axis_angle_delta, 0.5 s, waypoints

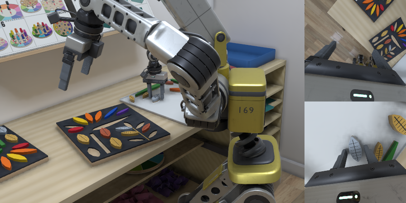R 345 -445 23, 0 0 -100, 99 -17 0, 51. L 365 319 386, 40 -2 -91, -5 -100 0, 110. Base. Camera -46 1120 668, 24 -89 -38, -97 -23 -7

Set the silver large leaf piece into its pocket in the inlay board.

right position: 0.0 0.1 1.6; gripper: 2.6
